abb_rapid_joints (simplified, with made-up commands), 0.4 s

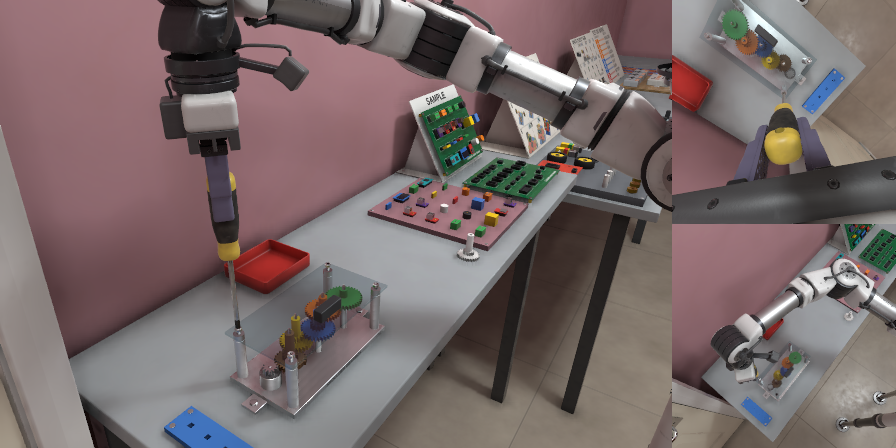R joints -22 109 -81 78 -72 103 34, 492 501 1053, -1 -3 -100, -94 35 0, 31. Torso joints 590. Base. Camera 12 692 1275, 73 -52 -44, -58 -82 1
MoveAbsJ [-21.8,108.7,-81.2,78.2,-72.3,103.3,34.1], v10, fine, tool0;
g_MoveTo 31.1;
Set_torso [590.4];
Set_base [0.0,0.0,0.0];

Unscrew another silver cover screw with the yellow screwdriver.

MoveAbsJ [-22.2,106.7,-78.8,79.0,-75.3,104.9,-22.5], v30, fine, tool0;
g_MoveTo 21.6;
